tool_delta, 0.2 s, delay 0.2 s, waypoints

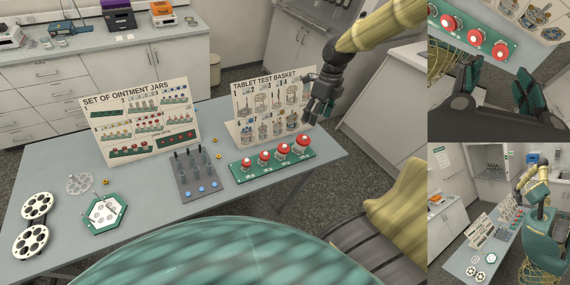R 385 498 528, 8 99 -13, 85 0 53, 68. Base. Head -20 51. Camera 1601, 0 78 62, 100 0 0

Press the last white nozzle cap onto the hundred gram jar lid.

done
